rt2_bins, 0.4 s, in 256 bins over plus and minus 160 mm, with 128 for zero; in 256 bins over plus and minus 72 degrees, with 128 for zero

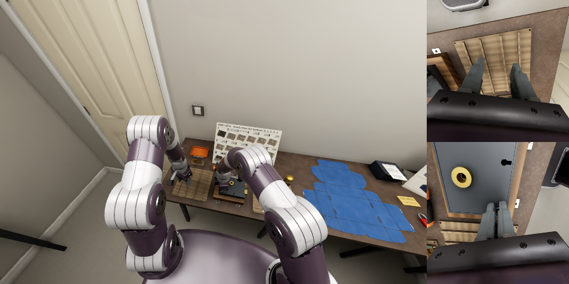R 415 55 977, 0 -1 -100, -96 -28 0, 8. L 379 261 1046, 0 -1 -100, 33 94 -1, 46. Base. Camera 23 20 1748, 69 15 -70, 22 -98 0

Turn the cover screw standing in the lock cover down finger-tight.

0 128 128 128 128 128 108 255 128 128 128 128 128 128 131 128 128 128
